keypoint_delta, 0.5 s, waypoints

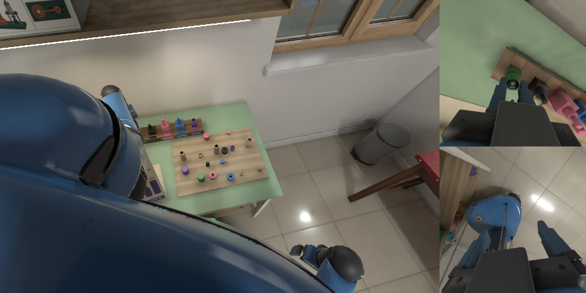R 304 760 -13, 0 100 0, 82 0 -57, 94. L -449 781 582, 1 100 0, 85 0 53, 26. Base. Head 30 59. Camera 891, 0 86 51, 100 0 0

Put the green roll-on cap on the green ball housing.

R500500499500500502501501503 L558483461518500511480499487 B500500500 E497500
